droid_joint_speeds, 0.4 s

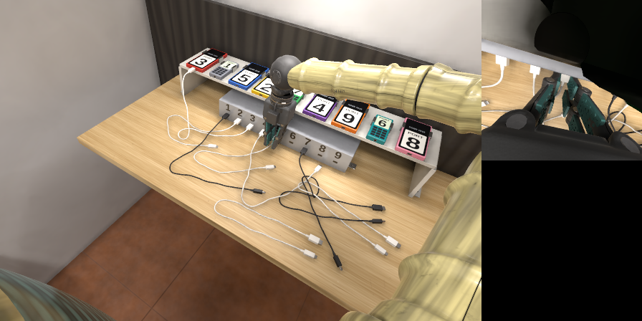R joints 101 40 64 94 99 71 -107, 799 -203 842, -2 1 -100, -39 -92 0, 15. Torso joints 613. Camera 145 -172 1427, 68 7 -73, 16 -98 6

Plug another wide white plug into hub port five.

[0.00, 0.00, 0.00, 0.00, 0.02, 0.01, 0.01, 0.75, 0.000]
